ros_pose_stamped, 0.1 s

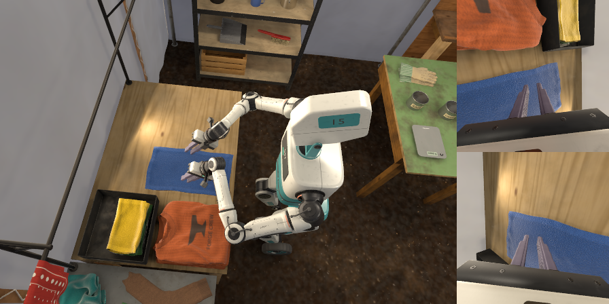R 579 -129 890, 58 5 -81, -82 2 -58, 23. L 579 28 888, 58 -2 -82, 82 -2 58, 22. Base. Camera 417 586 2304, -2 -46 -89, -100 -6 6
right_pose: {position: {x: 0.5795, y: -0.1293, z: 0.8898}, orientation: {x: -0.671, y: 0.676, z: -0.193, w: 0.235}}
right_gripper: {position: 0.0230}
left_pose: {position: {x: 0.5791, y: 0.0282, z: 0.8880}, orientation: {x: 0.684, y: 0.664, z: 0.210, w: 0.217}}
left_gripper: {position: 0.0220}
base: {forward: 0.0000, left: 0.0000, turn_left: 0.000}

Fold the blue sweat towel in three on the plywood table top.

right_pose: {position: {x: 0.5414, y: -0.1286, z: 0.8898}, orientation: {x: -0.680, y: 0.687, z: -0.159, w: 0.202}}
right_gripper: {position: 0.0270}
left_pose: {position: {x: 0.5405, y: 0.0272, z: 0.8870}, orientation: {x: 0.693, y: 0.674, z: 0.178, w: 0.183}}
left_gripper: {position: 0.0270}
base: {forward: -0.0001, left: 0.0000, turn_left: 0.000}
